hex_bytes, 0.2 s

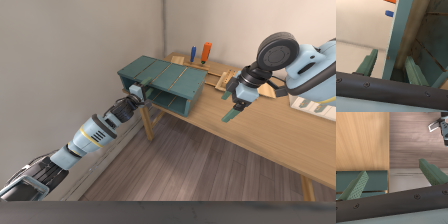R 219 316 290, -17 98 5, -29 0 -96, 109. L -94 358 485, 46 0 89, -1 100 0, 59. Base. Head 0 50. Camera 492, 0 77 64, 100 0 0

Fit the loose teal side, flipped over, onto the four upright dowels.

8008008008008008000257FB7FE90580080080075D800800800800800
